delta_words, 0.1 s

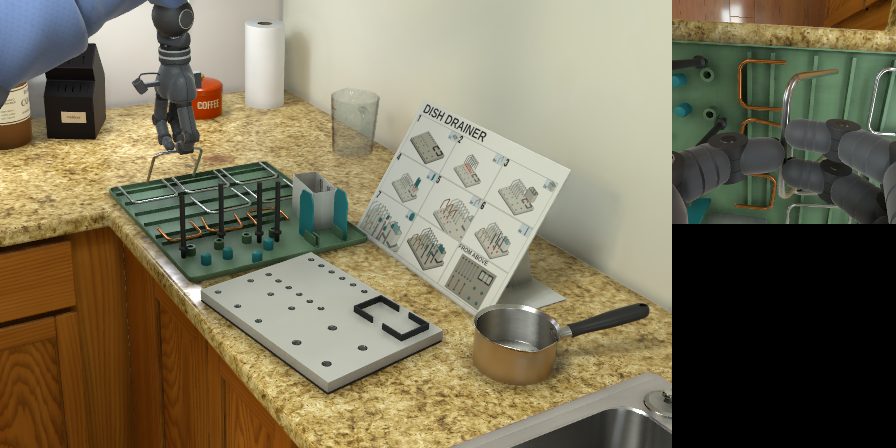R -280 665 1718, 2 100 0, -51 1 86, 0, tips 0 -11 158, 15 10 160, -15 10 161. Base. Camera 839, 2 43 90, 100 -4 0

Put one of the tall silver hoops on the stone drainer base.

R right 23 up 40 near 22 tipnear 1 tipright 1t500502499i500498498m500497498 B500500500
